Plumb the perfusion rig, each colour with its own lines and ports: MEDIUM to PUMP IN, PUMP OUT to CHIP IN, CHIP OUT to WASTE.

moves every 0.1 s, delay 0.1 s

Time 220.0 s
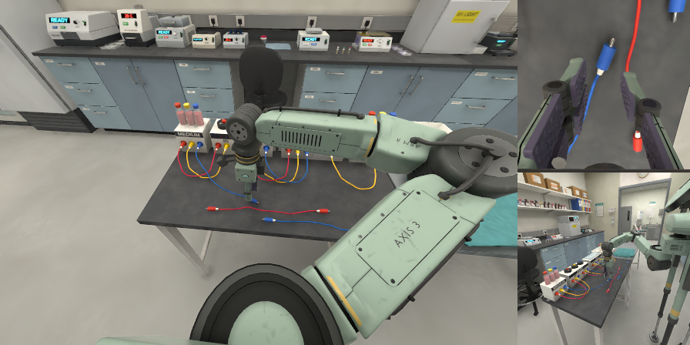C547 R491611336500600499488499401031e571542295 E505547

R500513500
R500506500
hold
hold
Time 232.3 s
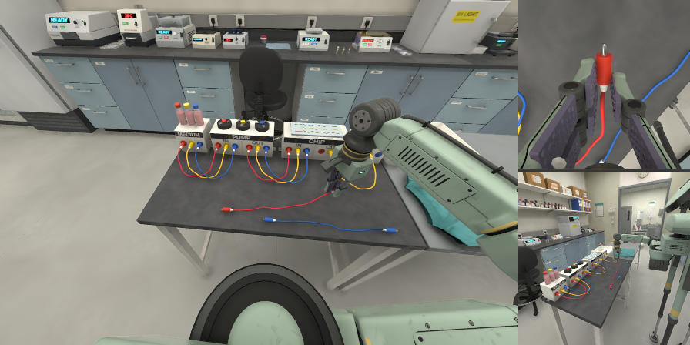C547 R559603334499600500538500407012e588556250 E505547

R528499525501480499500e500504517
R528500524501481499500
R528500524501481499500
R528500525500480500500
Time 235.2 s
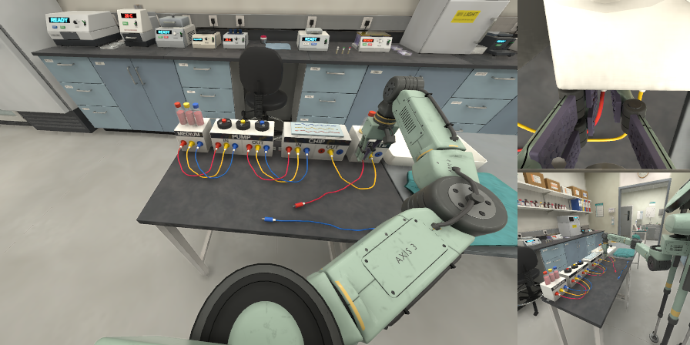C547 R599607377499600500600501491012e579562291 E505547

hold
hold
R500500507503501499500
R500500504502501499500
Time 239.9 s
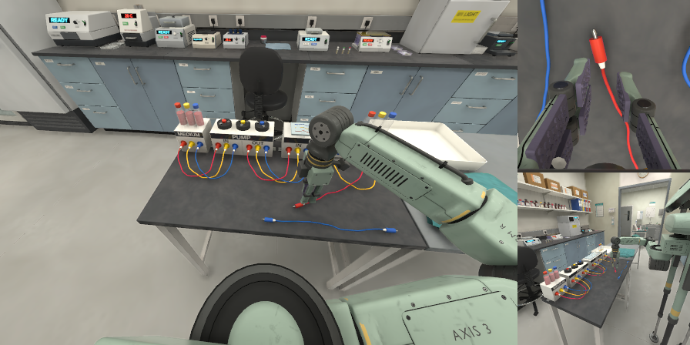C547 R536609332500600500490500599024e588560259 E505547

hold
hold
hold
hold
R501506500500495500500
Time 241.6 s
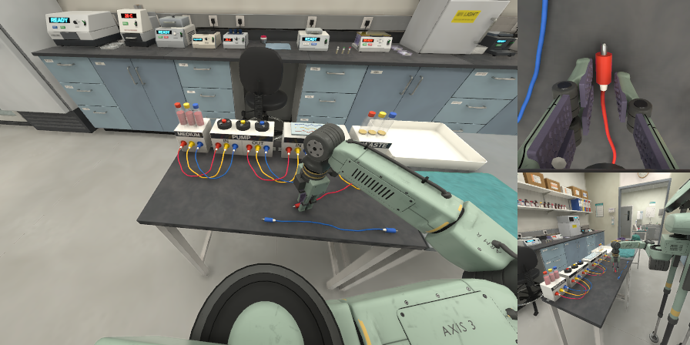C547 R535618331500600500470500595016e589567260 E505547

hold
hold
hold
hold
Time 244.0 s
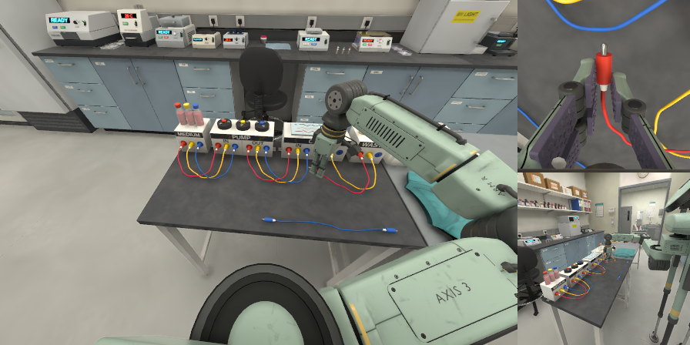C547 R550602355500600499570501572012e585551271 E505547

R510500517501519500500e496495509
R511500518501520500500
R511500518500520500500
R510500518500520500500
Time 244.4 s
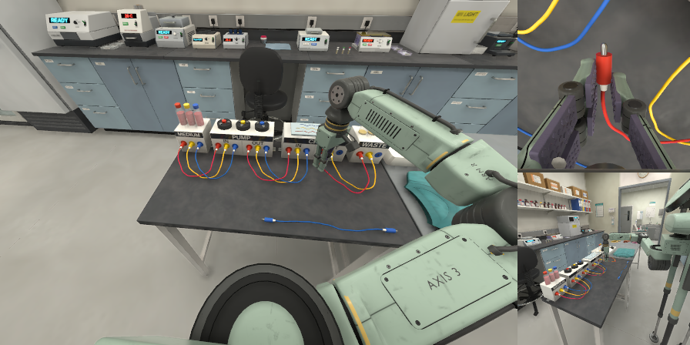C547 R554602362500600500587500549012e583549276 E505547

R509500518500520499500
R509500518501520499500
R509501518501520500500e494497513
R509503517500519500500e494498512
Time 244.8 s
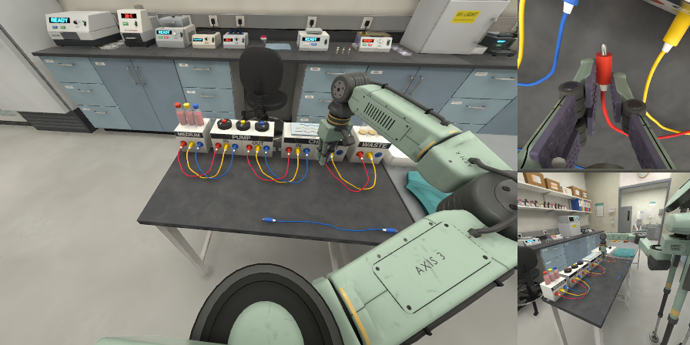C547 R558602369500600500597500522012e581549282 E505547

R507507516500519500500e494499512
R505511512500518499500
R503511509501514499500
R501509505501508500500
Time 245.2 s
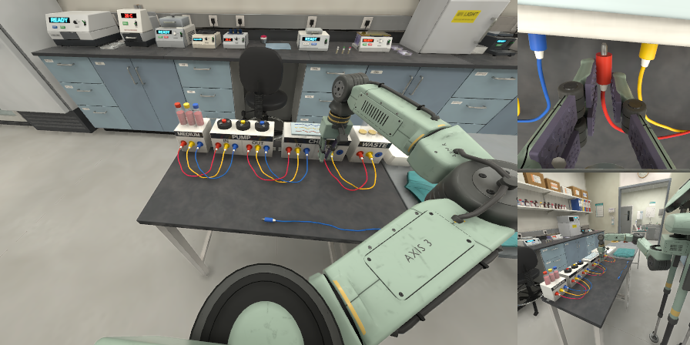C547 R561605375500600499600500496012e578549287 E505547

R501505502500504500500
hold
R500500500500500500500
hold
R500500501
R500500504
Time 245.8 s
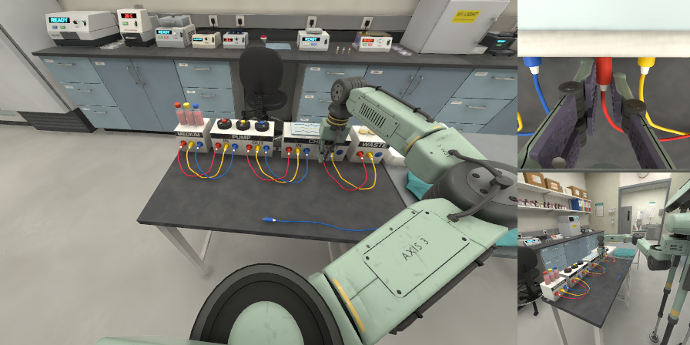C547 R561607376500600500600500490012e578550288 E505547

R500500507
R501500509501500500500
R501500509
R501500510502500500500
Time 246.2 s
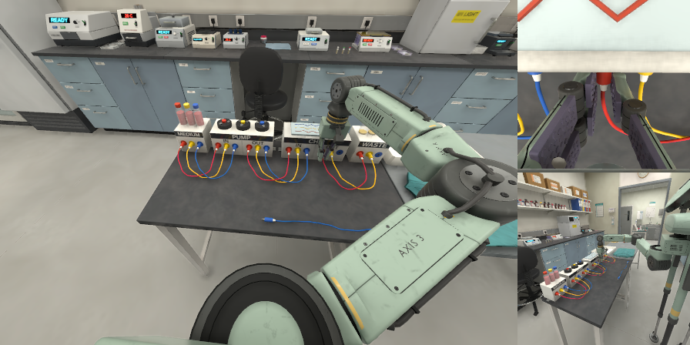C547 R561607378500600500600500491012e577551290 E505547

R501500513503500499500
R501500514504500499500
R501500514
hold
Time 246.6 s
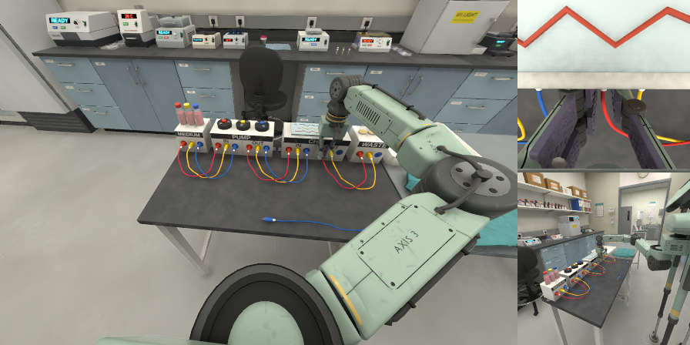C547 R561607381500600500600500491012e576551292 E505547

hold
R501500507503501500500
R500500504502501500500
R500500501501501500500
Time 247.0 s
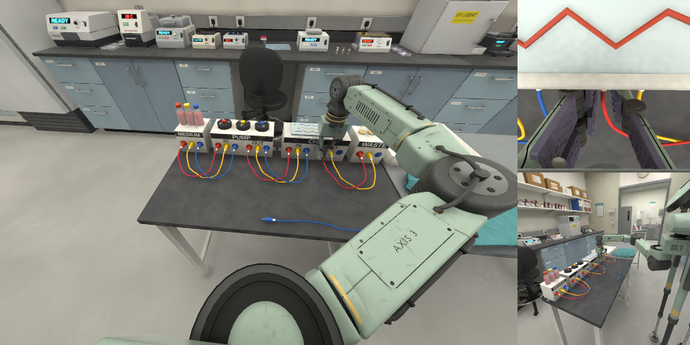C547 R561607381500600500600500491012e576552292 E505547

R499500499500500500500e500496498
R499500498500500500500
hold
hold
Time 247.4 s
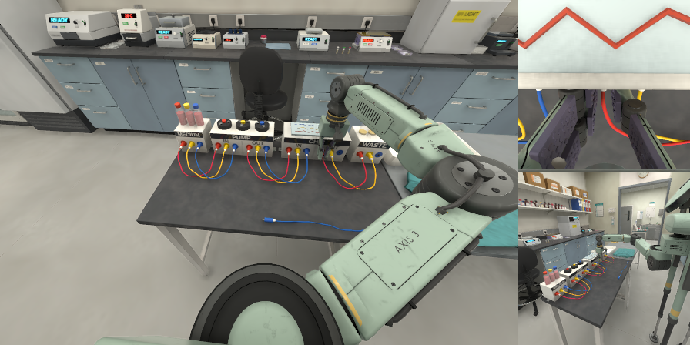C547 R561607380500600500600500491012e576551291 E505547

R499500499499500500511
hold
hold
R500500499
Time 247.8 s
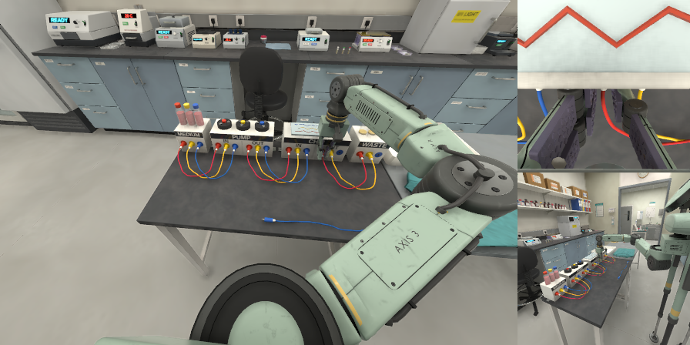C547 R561607380501600500600499490016e576550291 E505547

hold
hold
hold
hold
R500495499500504500500
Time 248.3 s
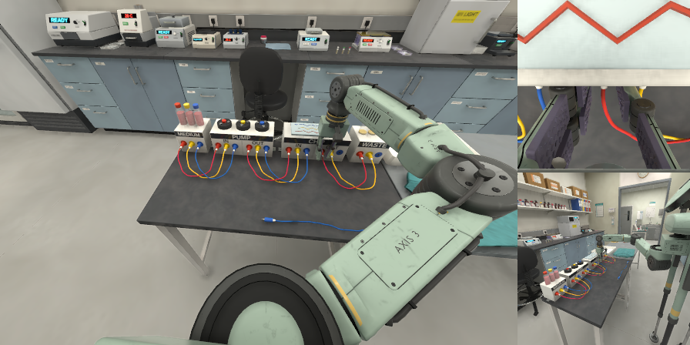C547 R561607380500600500600500491023e576550291 E505547

R501490497500509500500
R503487489501514500500
R506488481500517500500
R511491471500520500500e510488470
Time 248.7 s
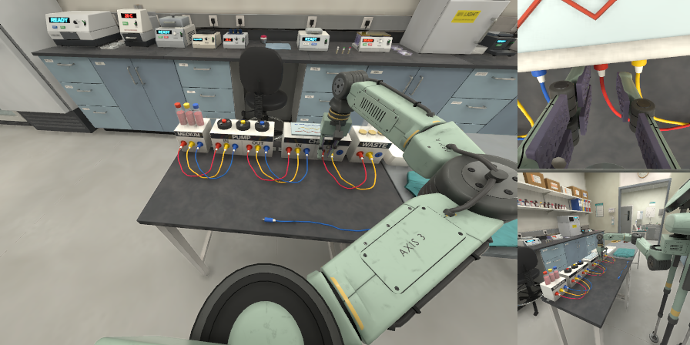C547 R562603377500600500597500476023e577549289 E505547

R513496464500520500500e512489463
R516499459500520500500e512491458
R517500458500520501500e511494457
R519500457499520501500e509495457
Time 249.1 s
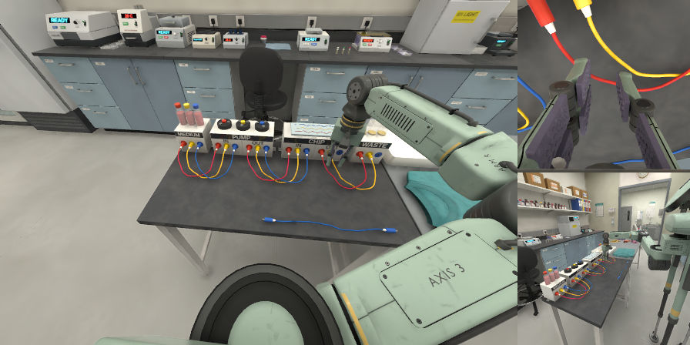C547 R568602362501600501586500450023e581544275 E505547

R520499458499520501500e506494457
R519500459499519500500e507504459
R520500458499520500500e507510458
R520500459500520500500
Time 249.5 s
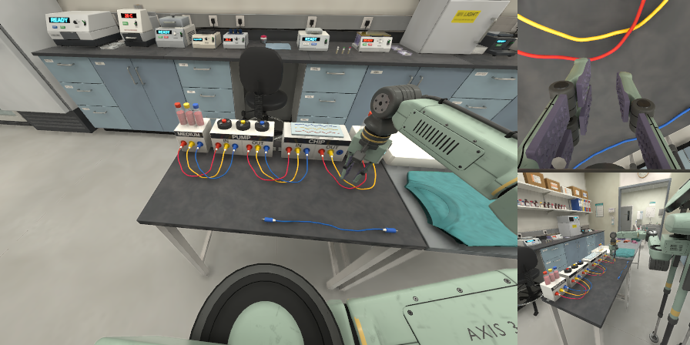C547 R575602345500600500569500428023e585543257 E505547

R521500459500520500500
R521500458499520500500
R521501458499520501500e494497460
R520502460499520501500e492496461
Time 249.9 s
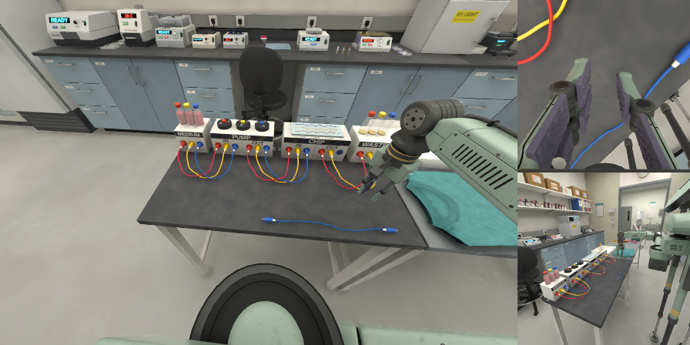C547 R584601328500600500545500411023e585545239 E505547

R519505462500520500500e491497464
R517513467500520500500
R514521474499518500500
R510521482499515500500
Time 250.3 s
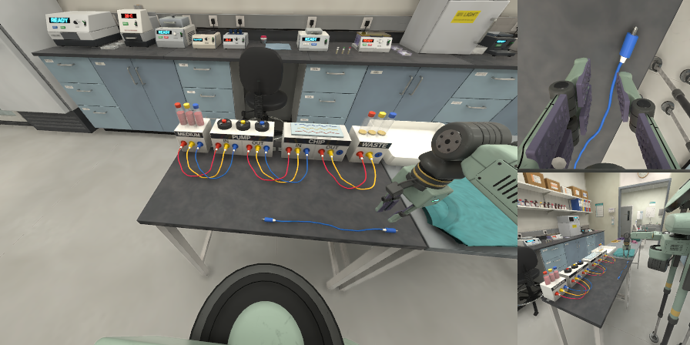C547 R591605313500600501518501402023e582545224 E505547

R506516489500511500500
R502508495500506500500
hold
hold
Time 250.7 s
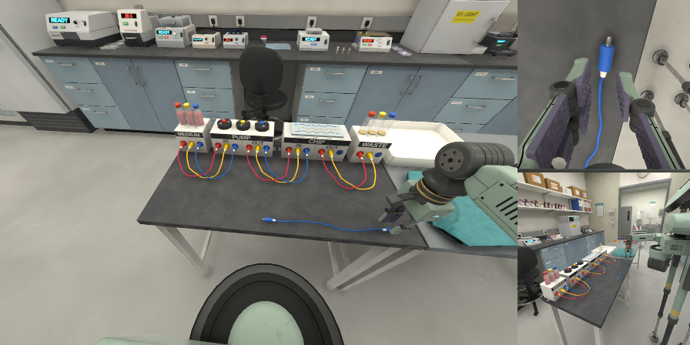C547 R594611309500600500505500400023e581547219 E505547

hold
R500507500500505500500
R500513500500509500500
R500516500500510500500
R500514500500508500500e501502501
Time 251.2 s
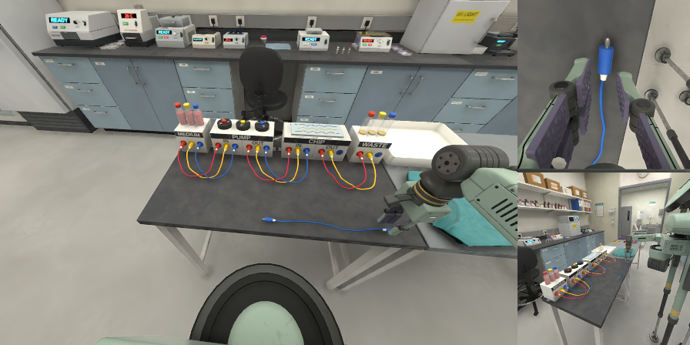C547 R594613309500600500498500400023e581548219 E505547

R500510500
R500505500
hold
hold
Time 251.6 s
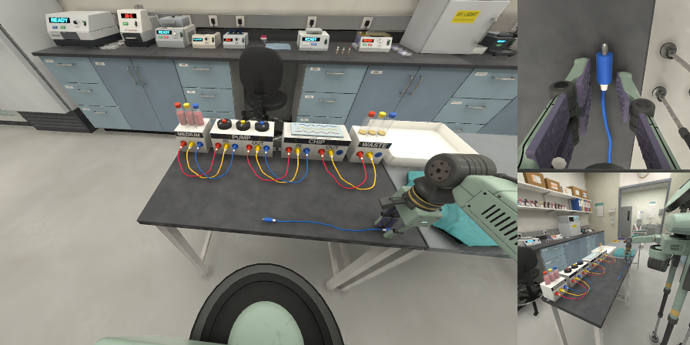C547 R594618309500600500491500400023e582549219 E505547

R500500500500501500476
hold
hold
hold
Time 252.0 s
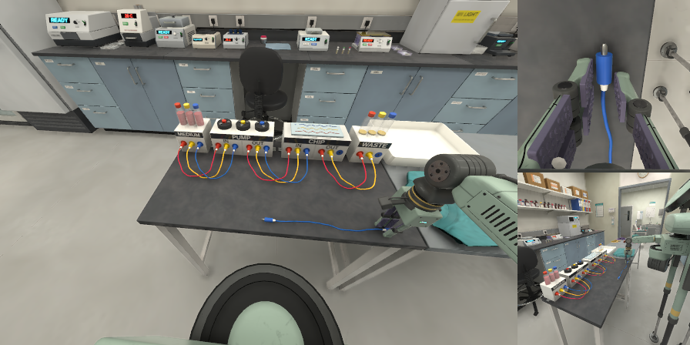C547 R594618309500600500490500400016e582549219 E505547

hold
hold
hold
hold
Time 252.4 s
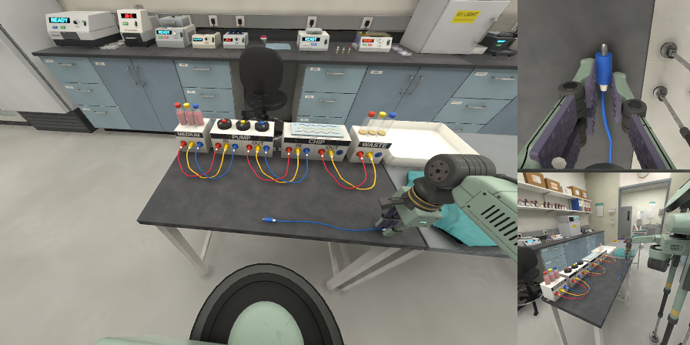C547 R594618309500600500490500400012e582549219 E505547

hold
hold
R500494500500496500500
R501487502500491500500
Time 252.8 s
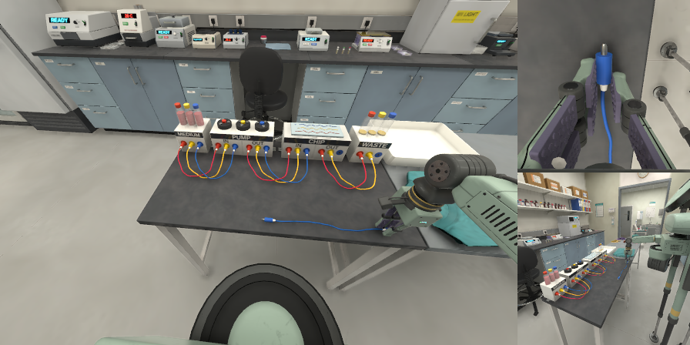C547 R594618309500600500491500400012e582549219 E505547

R503478507500486500500
R505474513500483500500
R508472521500480500500e504491521
R510477526500480500500
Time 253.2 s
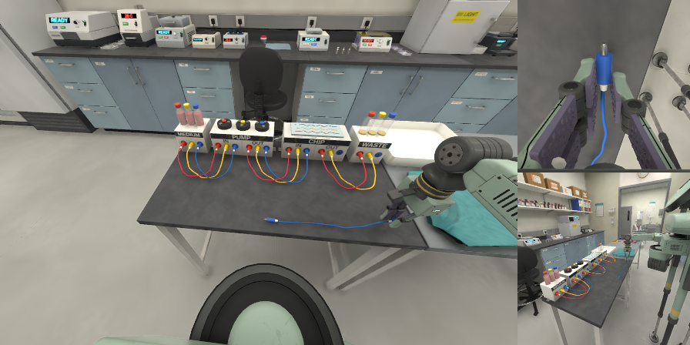C547 R595608312500600500512500401012e582548222 E505547

R511484530500480499500
R512490532500479499500
R513496533500480499500
R513499532500480500500e505504534
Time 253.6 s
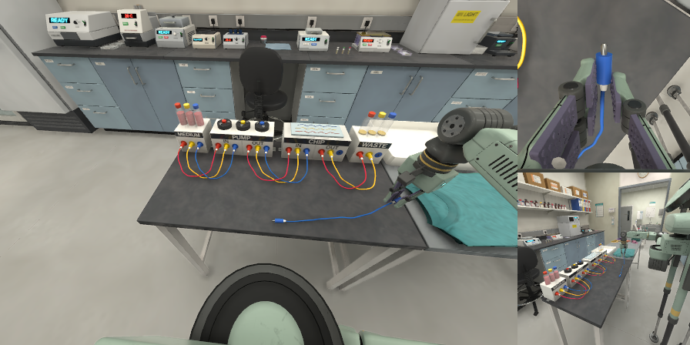C547 R600602325500600500541500409012e585547234 E505547

R512501532500480500500
R512500532501480499500
R512500533501480499500
R513500533500480499500
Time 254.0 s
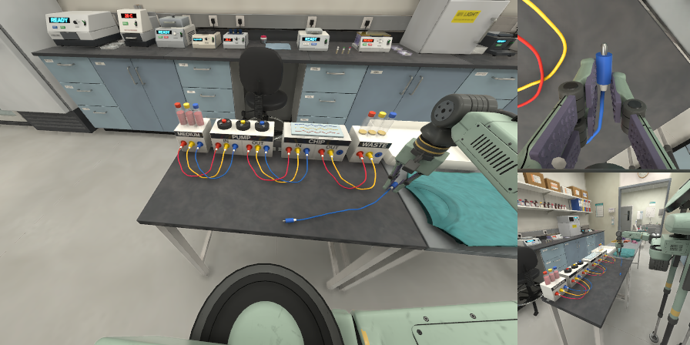C547 R605602338500600500565500424012e587549249 E505547

R512500533500479500500e498505537
R512500533501480499500e496502535
R512500533501480499500e494503536
R512500533501480499500e493505538
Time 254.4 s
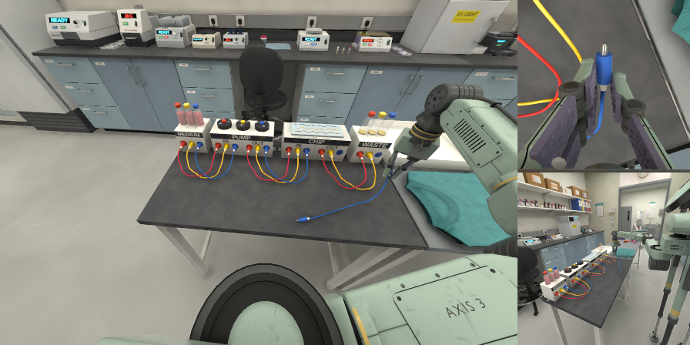C547 R610602352500600500584500446012e586552264 E505547

R511501532500480499500e490504537
R511502531500479499500
R509508528500479499500
R507512523501481500500
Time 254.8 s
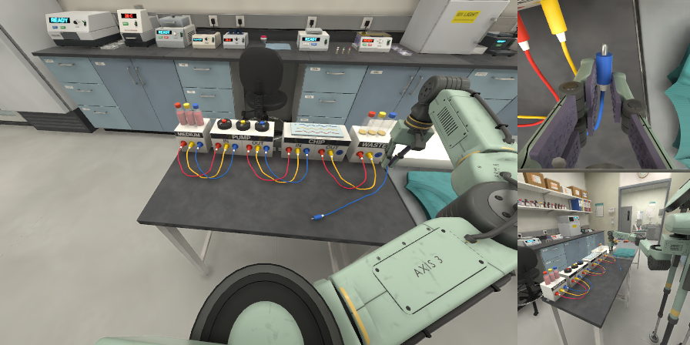C547 R615603365499600499596500473012e582554280 E505547

R505512515501486499500
R503509509501491499500
R501505504
hold
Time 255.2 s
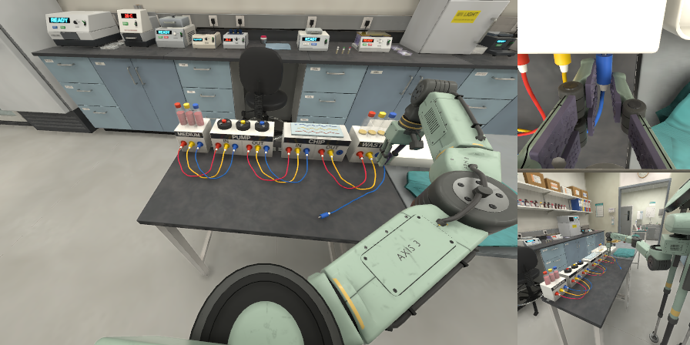C547 R616607371500600500600500491012e579557289 E505547

hold
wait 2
R501500504500499500500
R502499507500497500500
R501500509
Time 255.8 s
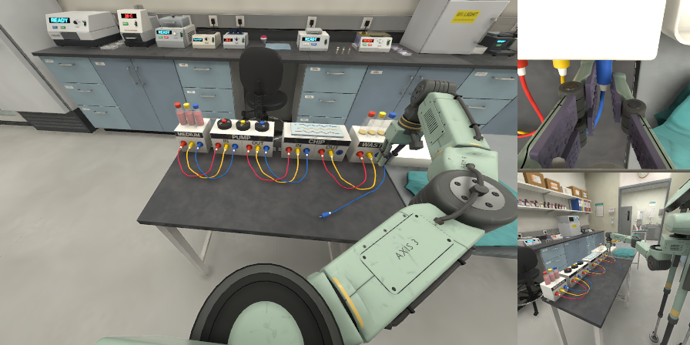C547 R617607372500600500600500491012e579558290 E505547

R501500509501499500500
R501500511502500500500
R501500512503500499500
R501500513
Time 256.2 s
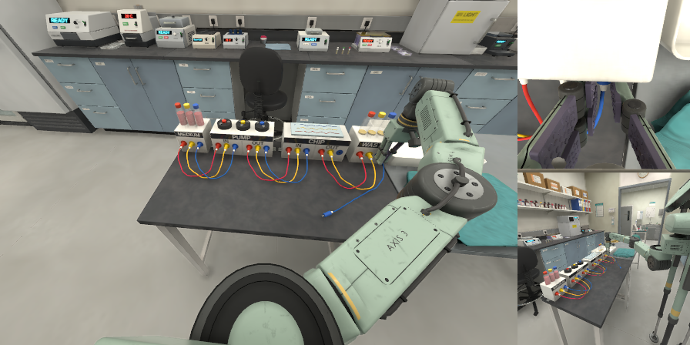C547 R617607375499600500600501493012e576558295 E505547

R501500511503500499500
R501500511
hold
R501500511
hold
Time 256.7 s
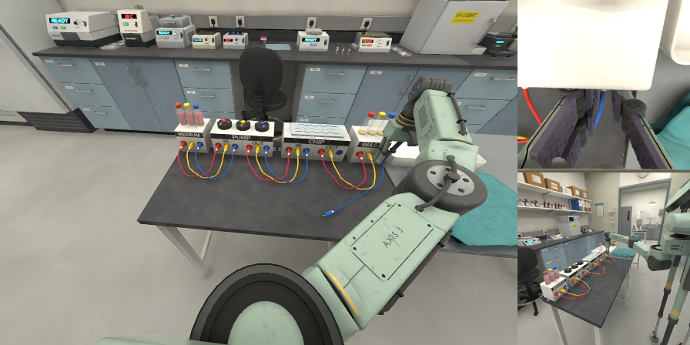C547 R617607376499600500600501493012e575559297 E505547

hold
R501500508503500499500
R500500504502500499500
R500500501501500499500
R500500499
R500500499500500500500
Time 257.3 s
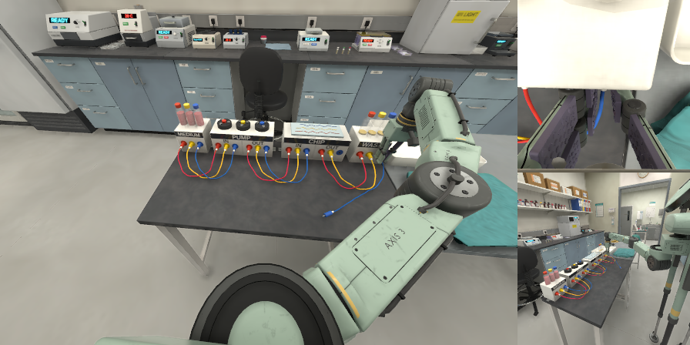C547 R617607375500600500600500493012e576558296 E505547

R499500499
hold
hold
R500500499500500500512
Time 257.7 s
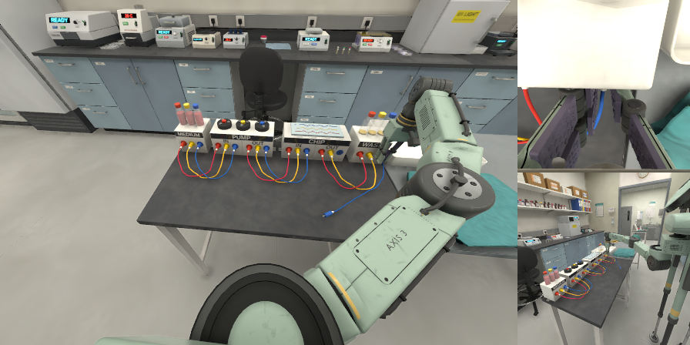C547 R617607375500600500600500493012e576558295 E505547

hold
hold
hold
hold
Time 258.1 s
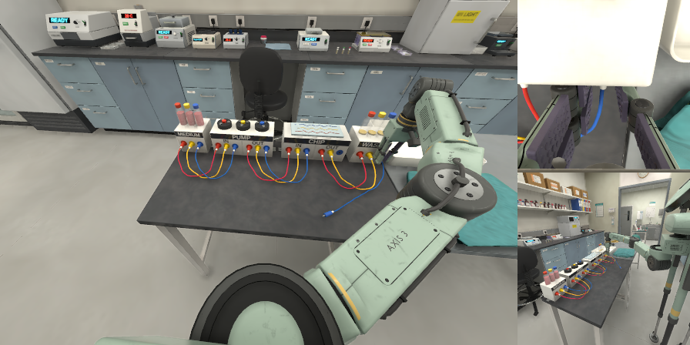C547 R617607375500600501600500493024e576558295 E505547

hold
R499495499500496500500
R498490497500491500500
R495487493500485500500e504489491
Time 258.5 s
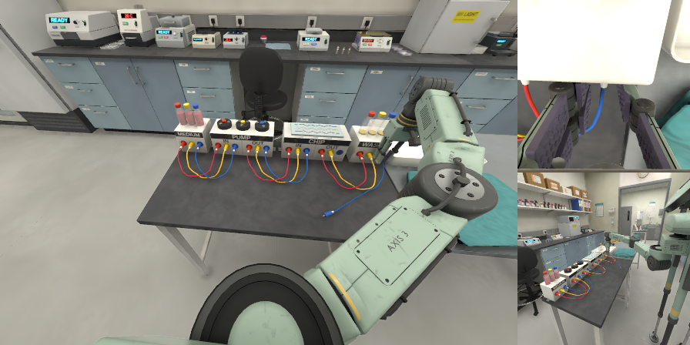C547 R617606374500600500600500497024e576558294 E505547

R492488488500482500500
R486491482500480500500
R481495478500479500500
R478498477499479501500
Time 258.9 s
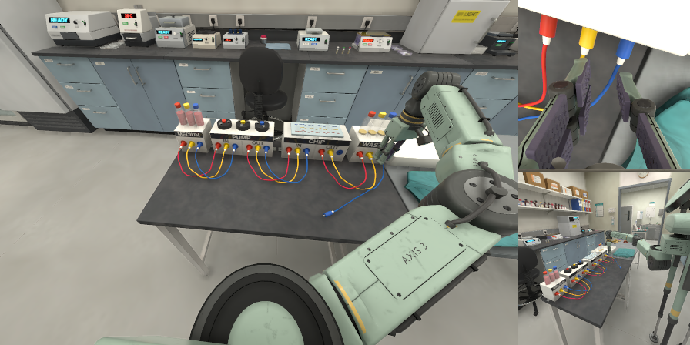C547 R612602369501600501597499522024e580555287 E505547

R476500476499479501500
R475501477500480501500e510499469
R475500477500479501500e508497470
R475499478500479501500e506498474
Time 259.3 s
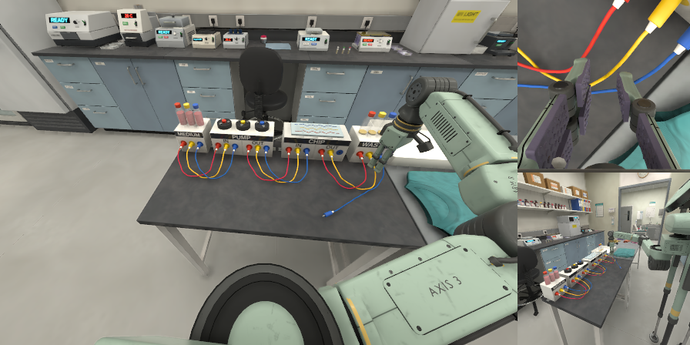C547 R602602359501600501587499550024e585554273 E505547

R474500478499479501500e505501476
R473501478499479501500e504501476
R473500479500479501500
R474500479500480500500
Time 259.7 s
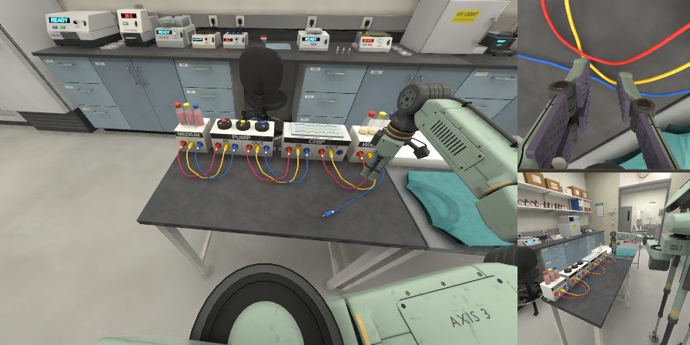C547 R592602350500600500568500573024e587554262 E505547

R474500479499480500500
R473500479499479501500
R473500479500479501500e501501483
R473500479500479501500
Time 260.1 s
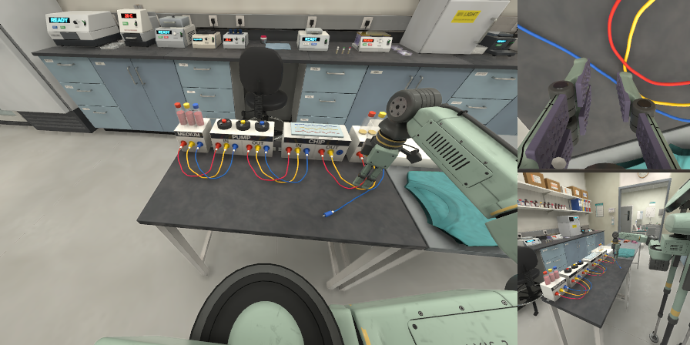C547 R581601342500600500543500590024e588555254 E505547

R473500479499480501500
R473500480499480501500
R473501480499479500500
R474501480500479500500e500503487
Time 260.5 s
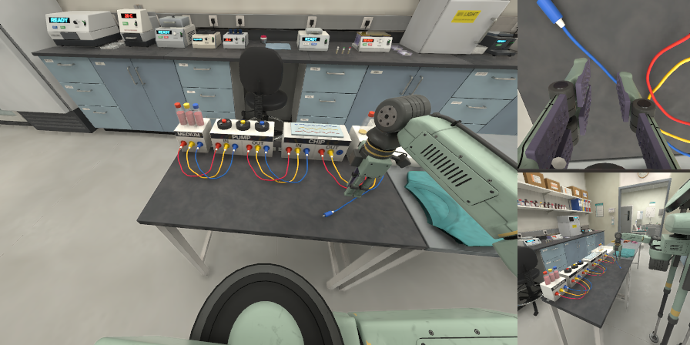C547 R570602333500600500516500599024e588556247 E505547

R475505481500479501500e500504487
R479513484500480501500
R483521487499481500500
R488521491499484500500
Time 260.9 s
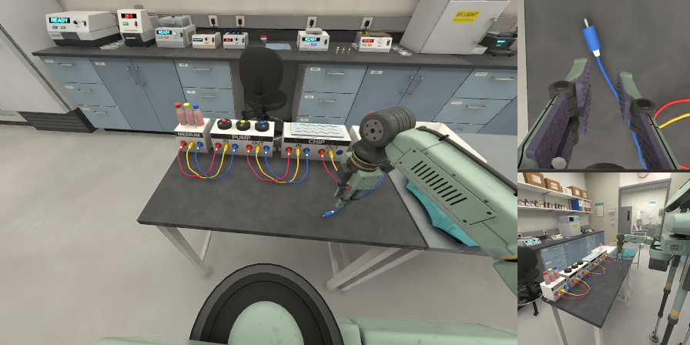C547 R560605326500600501485500599024e589559241 E505547

R493515495500489501500
R496509497500493501500
hold
hold
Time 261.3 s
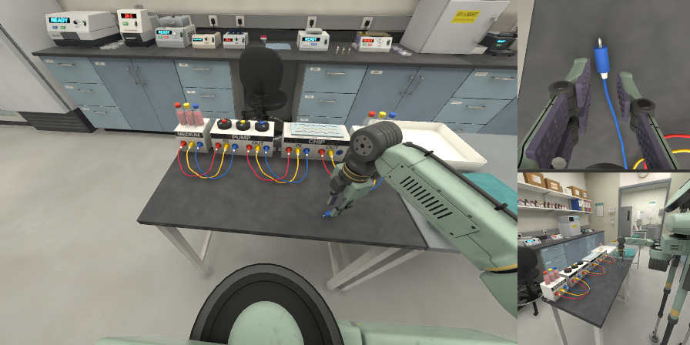C547 R557611323500600500471500596024e589564240 E505547

hold
R501506501500496500500
R501513501500492500500
R501516500500491500500
